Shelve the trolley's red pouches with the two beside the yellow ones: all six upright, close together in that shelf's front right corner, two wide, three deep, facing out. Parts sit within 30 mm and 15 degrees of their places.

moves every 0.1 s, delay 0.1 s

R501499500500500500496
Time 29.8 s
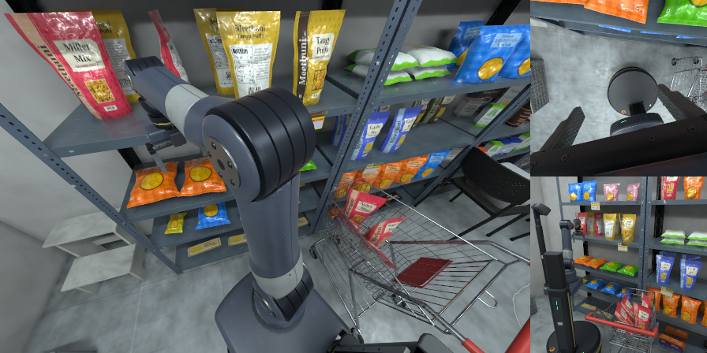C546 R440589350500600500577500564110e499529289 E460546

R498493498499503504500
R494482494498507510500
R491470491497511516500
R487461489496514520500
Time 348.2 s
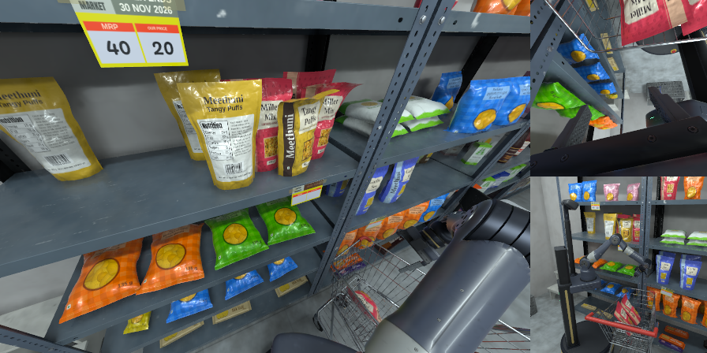C538 R618666334434574490539522410088e606573298 E513538

R525556487489498499500
R523555487490498499500
R521551487491498499500
R517541489492498499500
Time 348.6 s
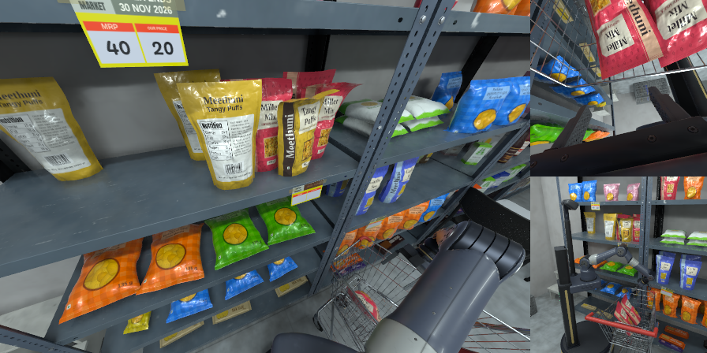C538 R627688330435572476542508409088e614592302 E513538

R511530492494498499500
R505515496
R501504498
hold
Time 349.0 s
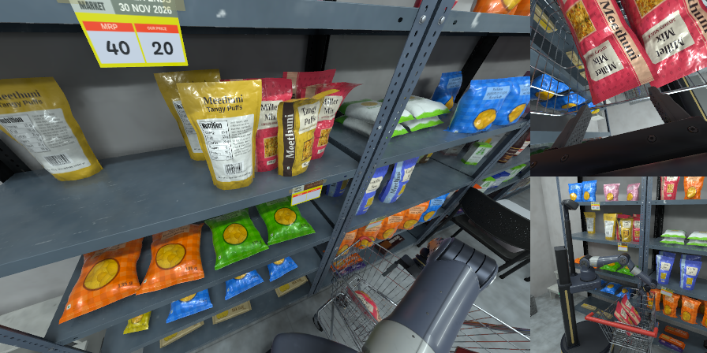C538 R633702326436570469544500410088e618608304 E513538

hold
hold
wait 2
R498499500
hold
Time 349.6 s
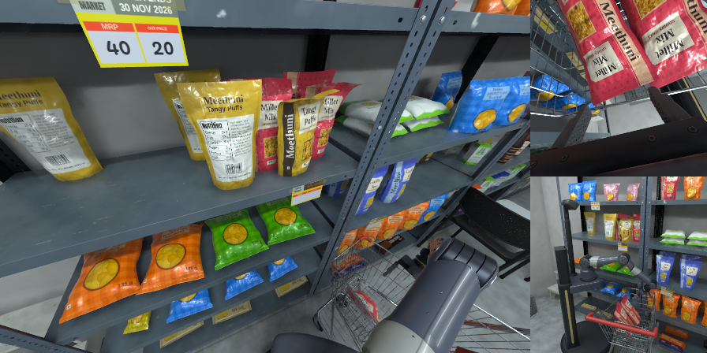C538 R633702326436570469544500410088e618607304 E513538

hold
hold
R491513499500500499500
R483528498
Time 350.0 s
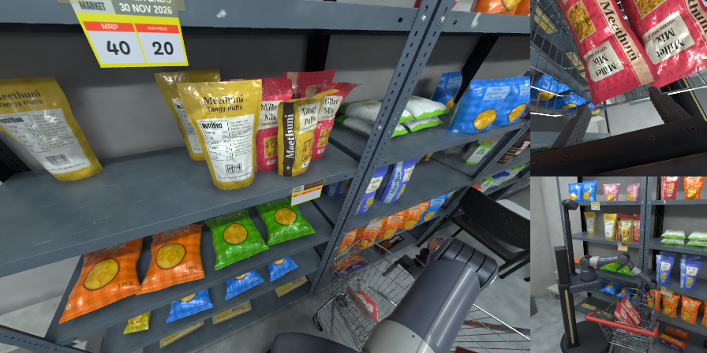C538 R631704326436571469544500410088e618608304 E513538

R478536496
R479536494
R479536492501501500500
R479535491
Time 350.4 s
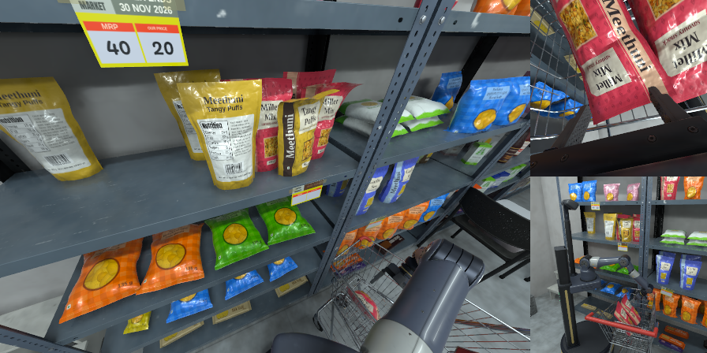C538 R623718324436571469544499410088e617612306 E513538

R480529491
R482522492
R484517493
R485513493
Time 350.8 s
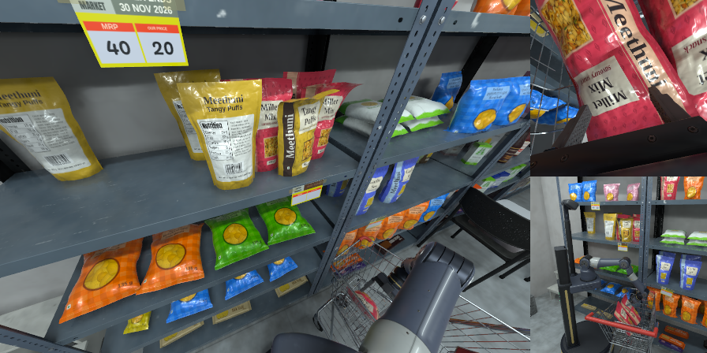C538 R615730321436571469543500410088e617618308 E513538

R486511493
R488510494
R493506496
hold
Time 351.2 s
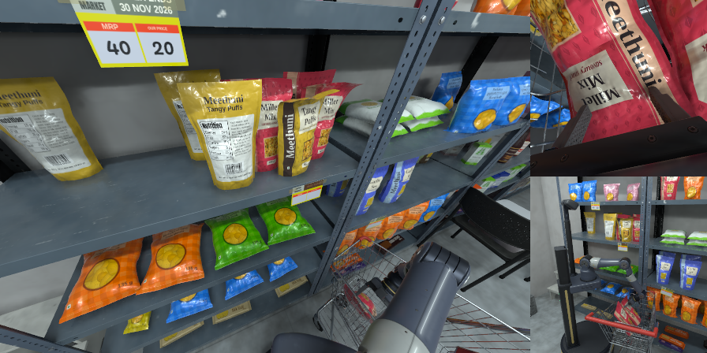C538 R610735318436571469543500410088e616620309 E513538

hold
hold
hold
R498500499
R497502499
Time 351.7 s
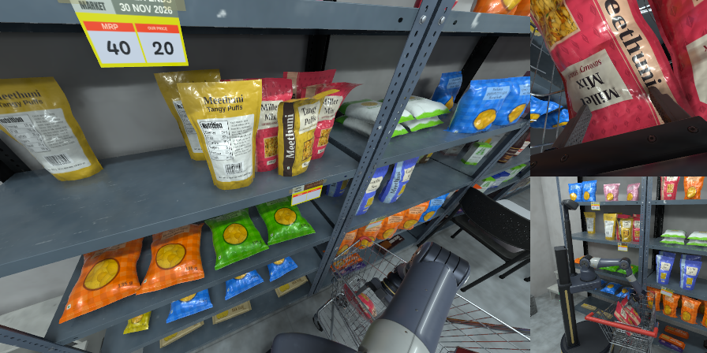C538 R610735318436571470543500410088e616619309 E513538

R496503498
R496503498
R495503498
R495503497
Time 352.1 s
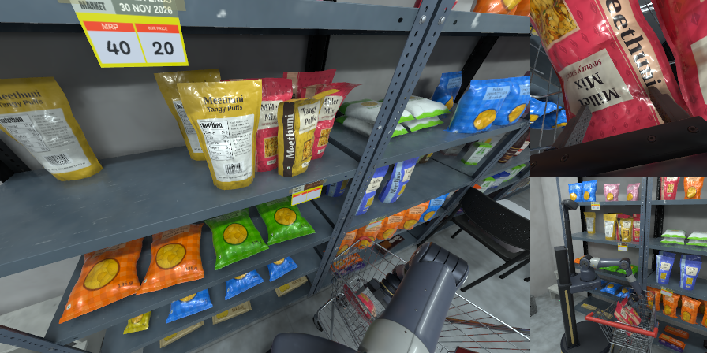C538 R608737317436571470543500410088e616620309 E513538

R495503497
R496503498
R495504498
R495504497
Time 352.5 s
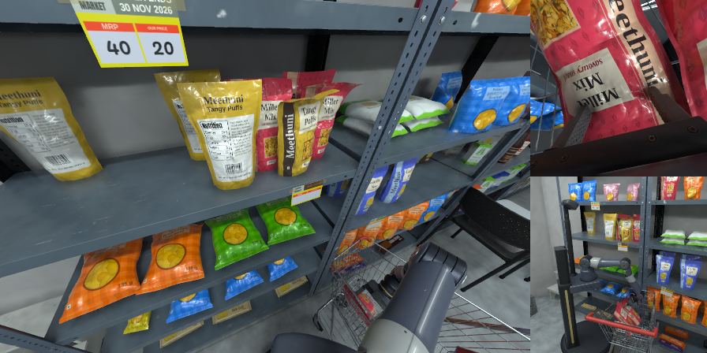C538 R607738317436571470543500410088e616621309 E513538

R495504497
R494504497
R494504497
R500498500
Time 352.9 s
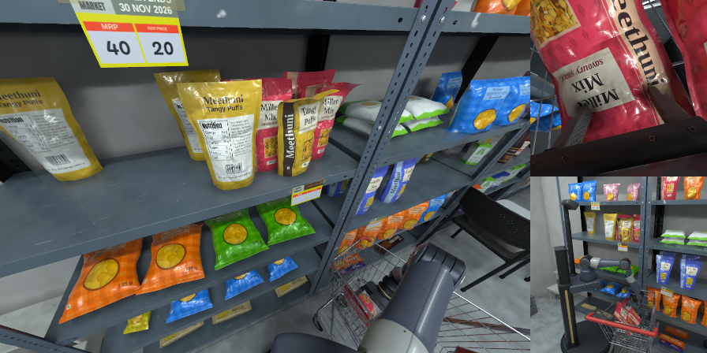C538 R605740316436571470543500410088e615621309 E513538

R501497500
R500499499
hold
hold
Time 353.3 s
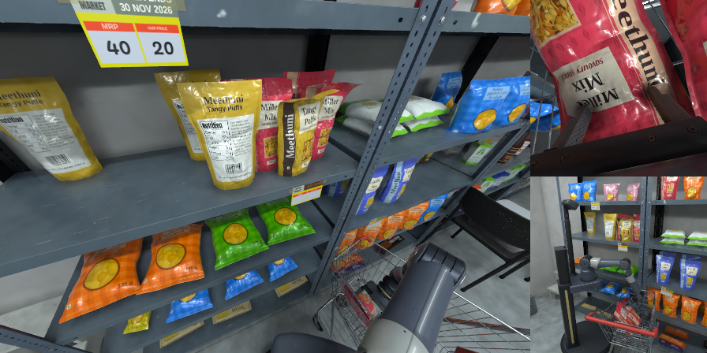C538 R605739316436571470543500410088e615621309 E513538

hold
R499499499500500500490
R499499499500500500490
R499499499500499500490
R500500499500499500490
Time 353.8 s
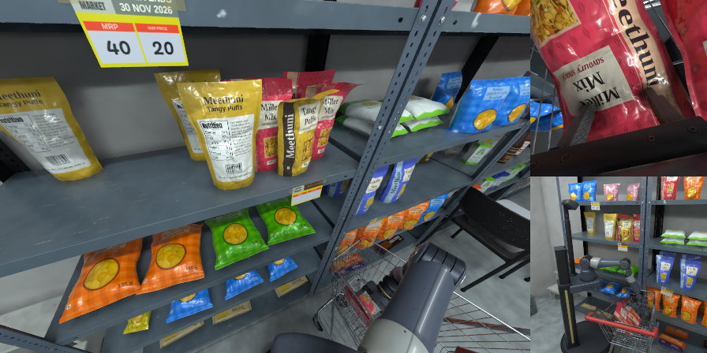C538 R605739316436571470543500410078e615621309 E513538

R500500500500500500490
R499499499500500500490
R499499499500500500490
R499500500500500500490
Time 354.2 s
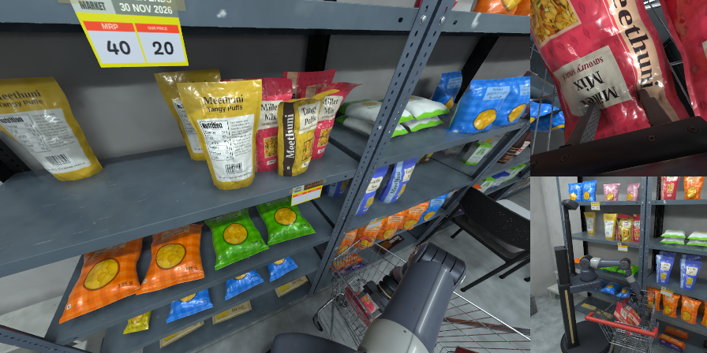C538 R606739316437571469544500410059e615621309 E513538

R499500500500500500490
R499500499500500500490
R499500499500500500490
R499499499500500500490
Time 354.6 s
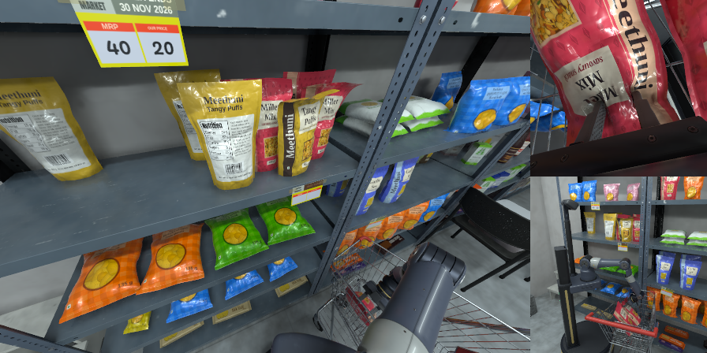C538 R606739316437571469543500410041e615621309 E513538

R499499499500500500490
R500500499500500500490
R500500499500500500490
R499499499500500500490
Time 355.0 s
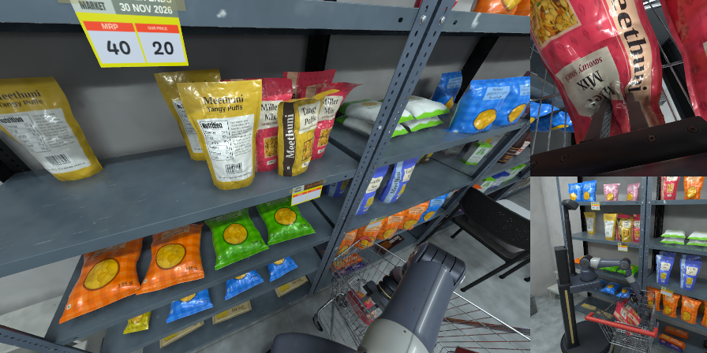C538 R606739316437571469543500410024e615621309 E513538

R499499500500500500490
R499499500500500500492
R499499499500500500492
R499499499500500500495
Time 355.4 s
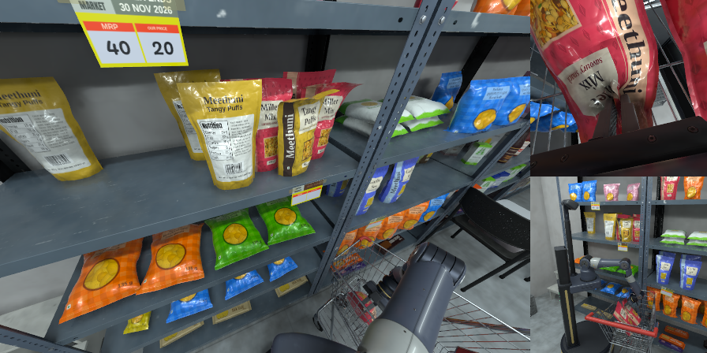C538 R606739316437571469543500410008e615621309 E513538

hold
hold
hold
hold
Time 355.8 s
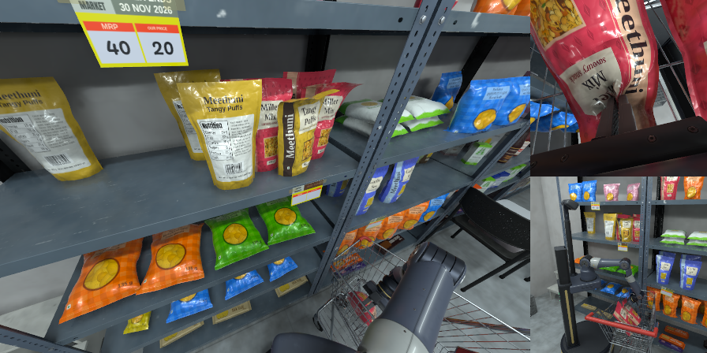C538 R606739316437571469543500410005e615621309 E513538

R499500499500500500490
hold
hold
hold
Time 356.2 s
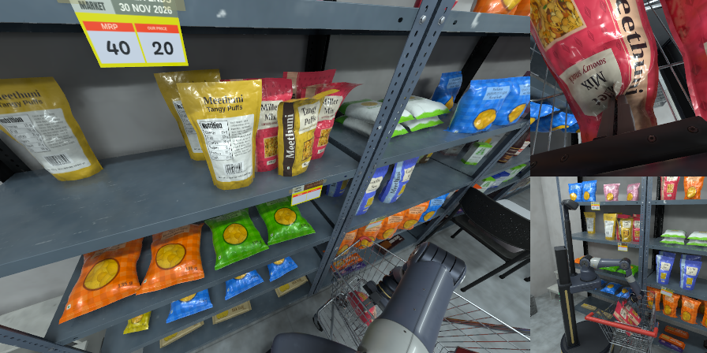C538 R606739316437571469543500410002e615621309 E513538

hold
hold
hold
R498499499
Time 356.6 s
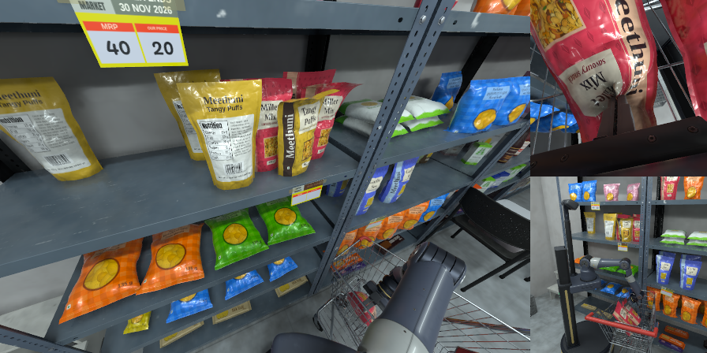C538 R606739316437571469543500410002e615621309 E513538

hold
hold
hold
hold
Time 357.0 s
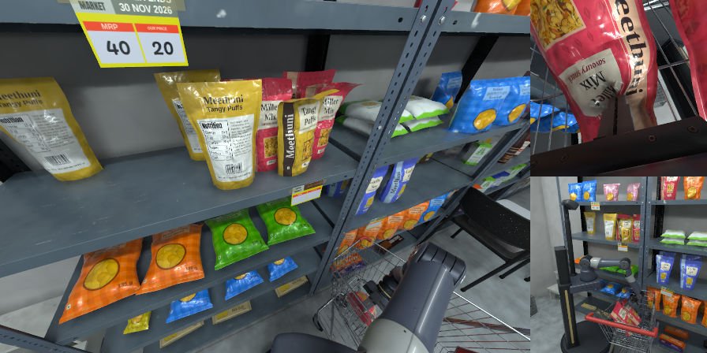C538 R606739316437571469543500410002e615621309 E513538

hold
hold
hold
hold
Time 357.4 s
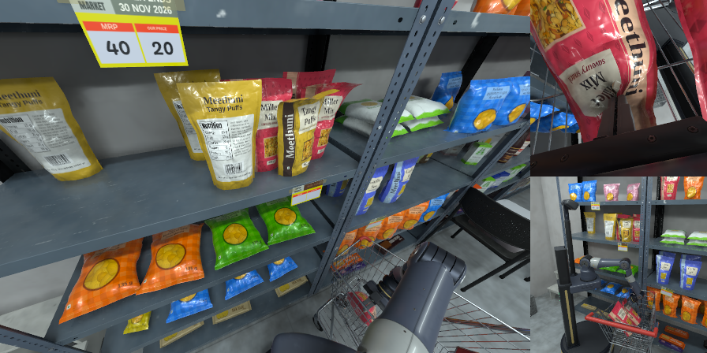C538 R606739316437571469543500410002e615621309 E513538

hold
hold
hold
R498499499
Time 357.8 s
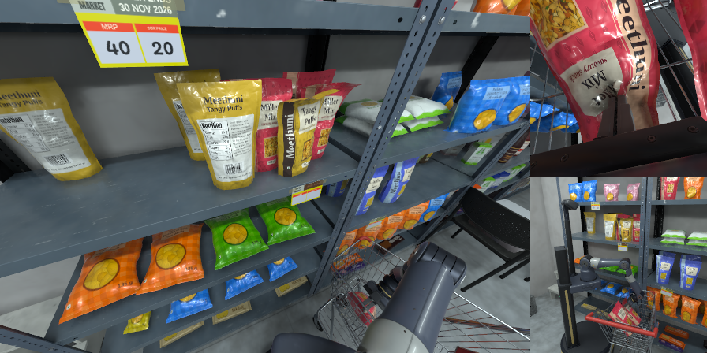C538 R606739316437571469544500410002e615621309 E513538

R500498500
R503496500
R505493501
R508491503
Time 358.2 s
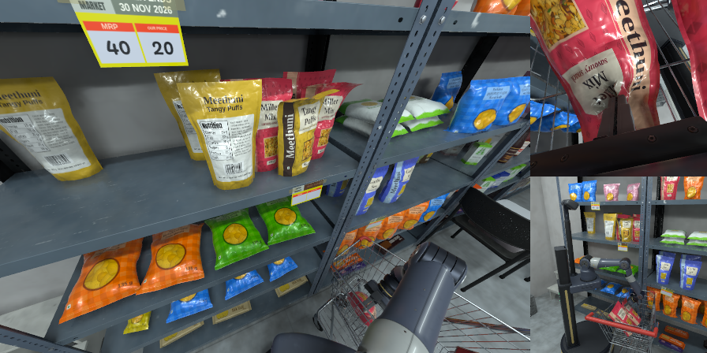C538 R607738317437571469543500410002e615620309 E513538

R511489505
R514487506500500501500
R517485508
R520483509
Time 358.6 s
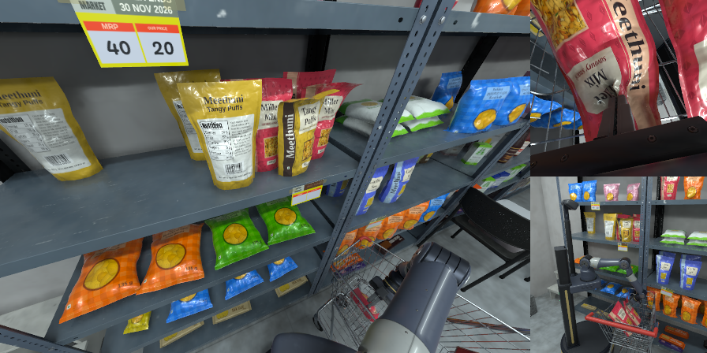C538 R613733319436571469543500410002e616619308 E513538

R522482510
R524484510
R524485510
R522485510
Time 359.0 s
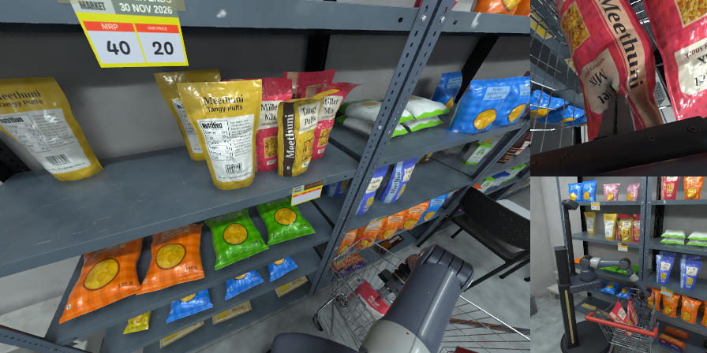C538 R624726325436571469544500410002e617621307 E513538

R519485508
R513485505
R507483503
R502483501
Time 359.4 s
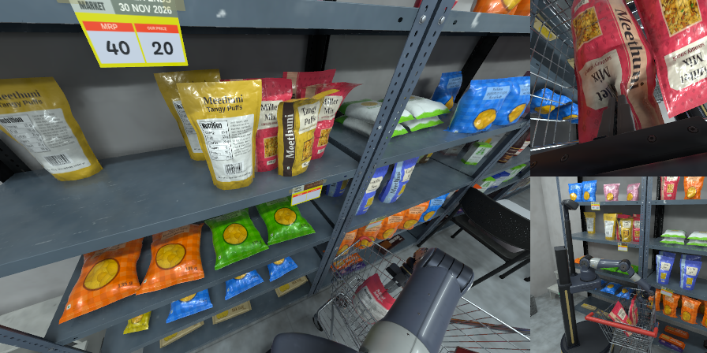C538 R630721328436571469543500410002e618623306 E513538

R500486500
R499490499
R499493499
R500496499500500501500
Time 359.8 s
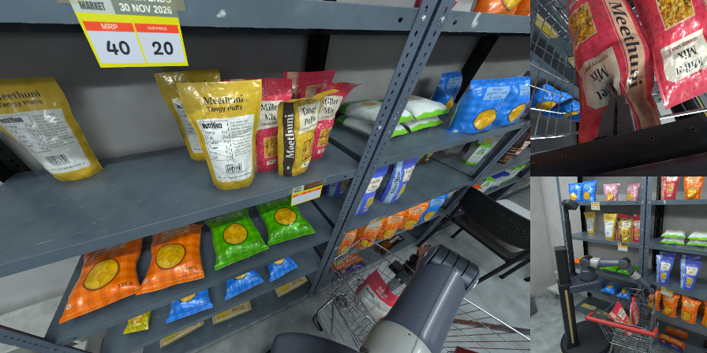C538 R630716328436571469544500410002e618618306 E513538

hold
hold
R499498500
hold
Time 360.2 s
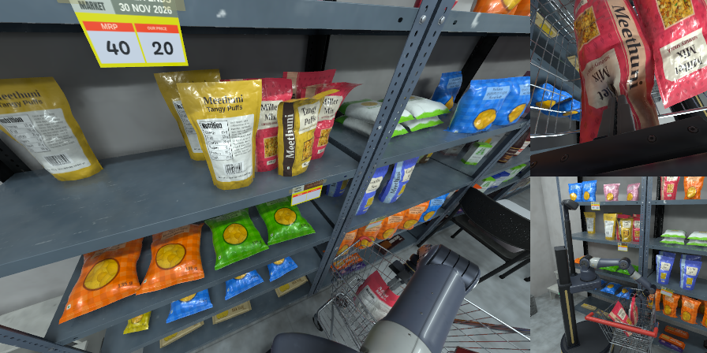C538 R630715328436570469544500410002e618618306 E513538

hold
hold
hold
hold
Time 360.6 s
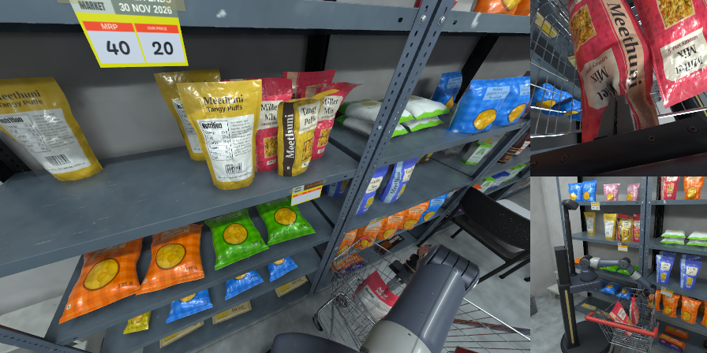C538 R630715328436570469544500410002e618618306 E513538

hold
hold
hold
hold
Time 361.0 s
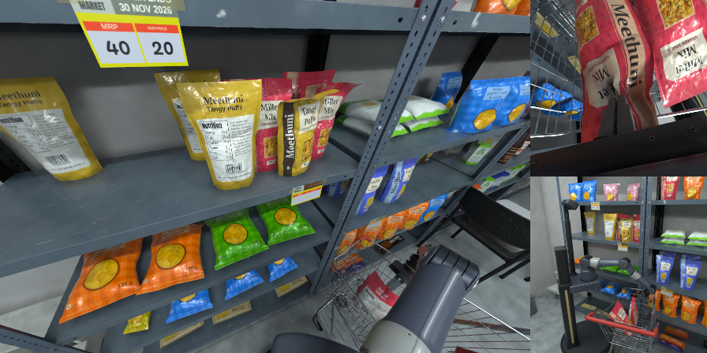C538 R630715328436570469544500410002e618618306 E513538

hold
hold
hold
hold
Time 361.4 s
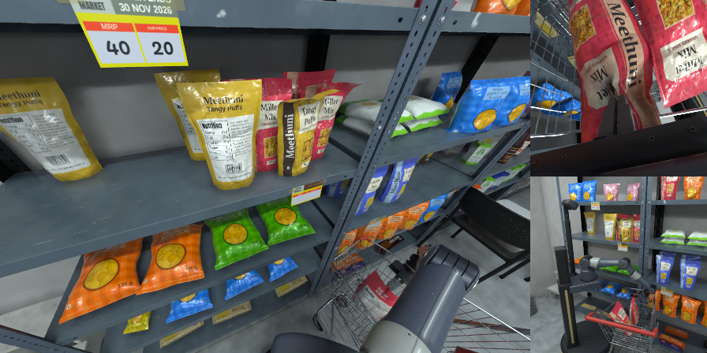C538 R630715328436570469544500410002e618618306 E513538

hold
hold
hold
hold
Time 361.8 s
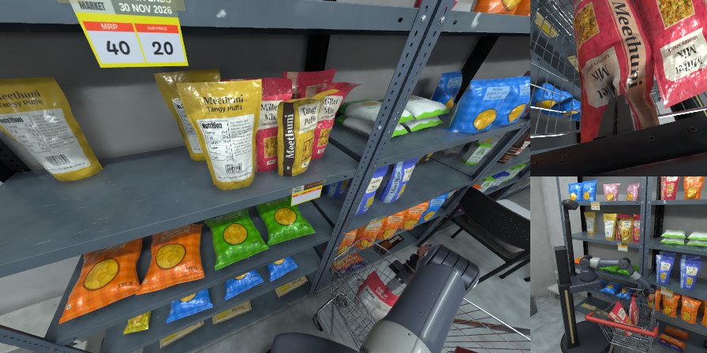C538 R630715328436570469544500410002e618618306 E513538

hold
hold
hold
hold
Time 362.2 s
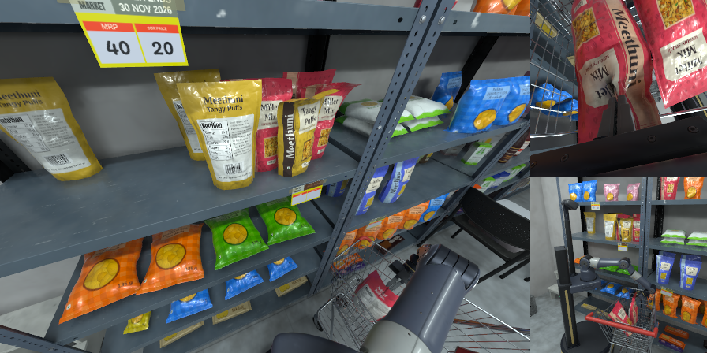C538 R630715328436570469544500410002e618618306 E513538

R500495499
R500491499
R499486499
R499481500
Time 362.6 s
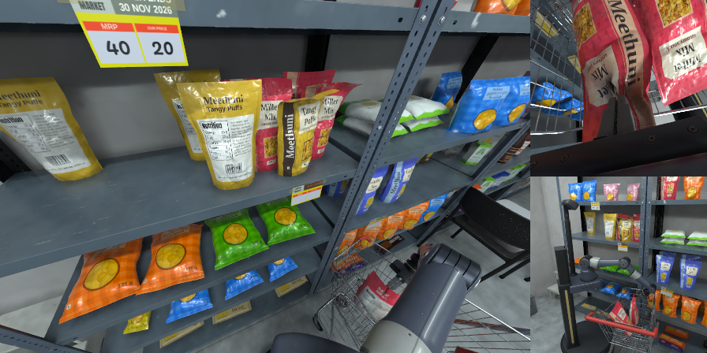C538 R630713328436571469544500410002e618617306 E513538

R499475500
R499469500
R497461500499502500500
R494455501499504500500
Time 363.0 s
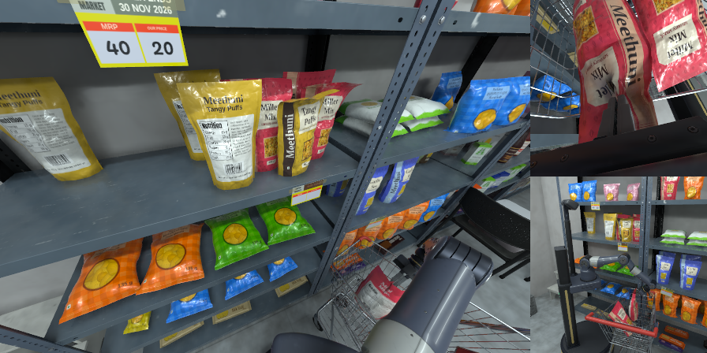C538 R630700328436571470542500409002e617604305 E513538

R488448503499507501500
R483444504499510503500
R479442505499512504500
R477441506499514504500
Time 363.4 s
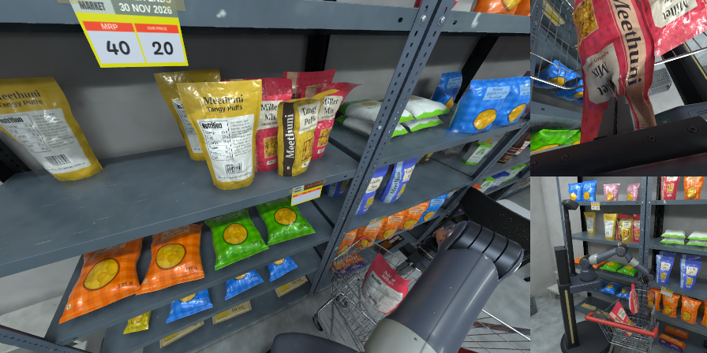C538 R623677330431569478529499404002e612584301 E513538

R474439508500516504500
R474439509500517504500
R474439510500517505500
R474439511500517505500
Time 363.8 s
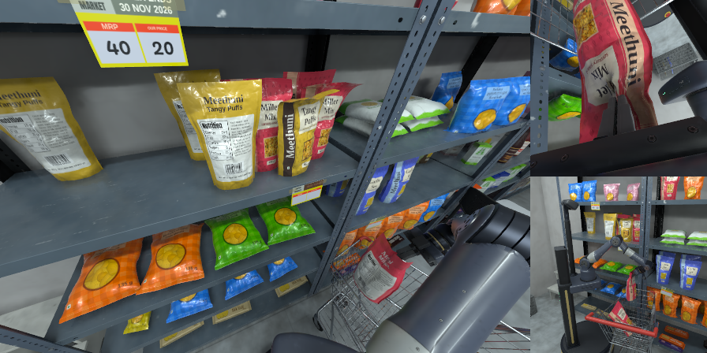C538 R613654334425566493508500400002e605568295 E513538

R475438512500517505500
R476438513501517506500
R476438513501517506500
R477440513502517506500
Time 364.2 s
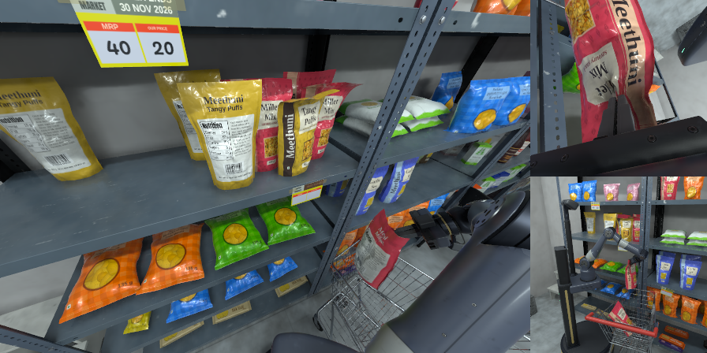C538 R601624340421560516480499402002e589549283 E513538

R477439513502516506500
R478438512502516506500
R478439512503516506500
R478438512504517505500
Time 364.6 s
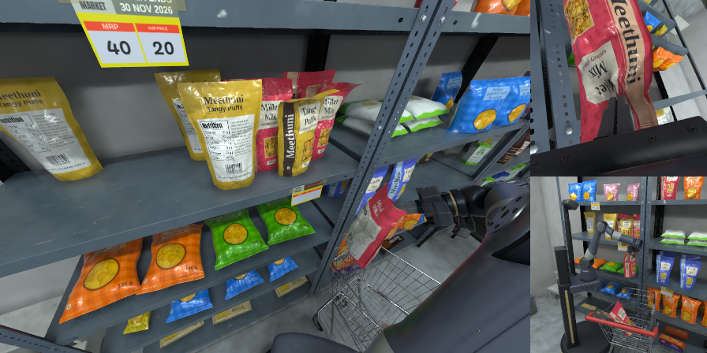C538 R593601345423554534459499409002e579541275 E513538

R479438511504516505500
R479438511504516506500
R480439511505516506500
R480438510506516505500
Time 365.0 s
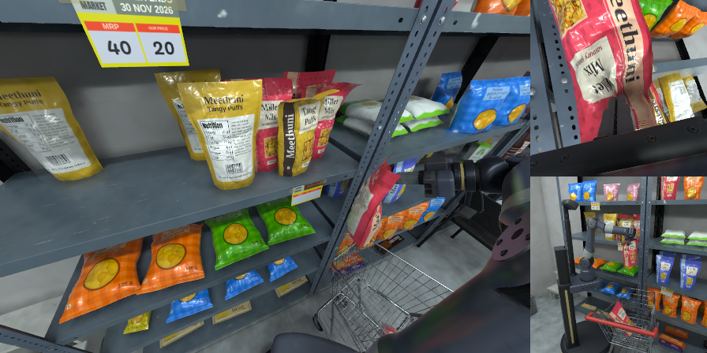C538 R583575350430546555438499421002e564533264 E513538

R480438509506516505500
R481441508506515505500
R483445507506514505500
R486451505506512504500
